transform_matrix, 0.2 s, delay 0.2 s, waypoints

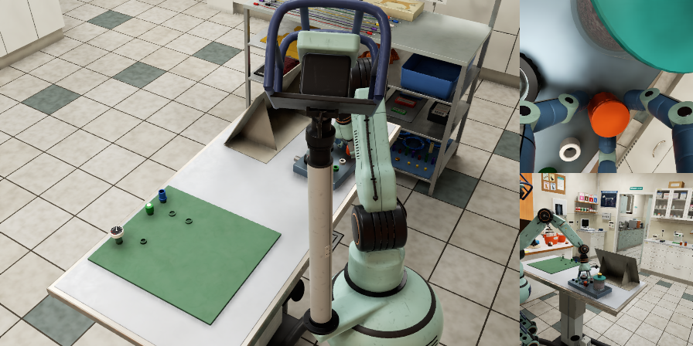R 442 -282 63, 2 -31 -95, -83 -53 16, 38, tips 0 -27 146, 23 14 147, -23 15 147. Base. Camera -721 733 1225, 67 -37 -64, -49 -87 0
matrix: 0.557 -0.831 0.017 0.442 -0.787 -0.533 -0.310 -0.282 0.267 0.160 -0.951 0.063; gripper: 0.038; thumb: 0.000 -0.027 0.146; index: 0.023 0.014 0.147; middle: -0.023 0.015 0.147
base: 0.000 0.000 0.000

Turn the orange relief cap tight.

matrix: 0.963 0.019 0.268 0.440 0.059 -0.988 -0.144 -0.283 0.262 0.154 -0.953 0.063; gripper: 0.040; index: 0.025 0.015 0.147; middle: -0.024 0.015 0.146
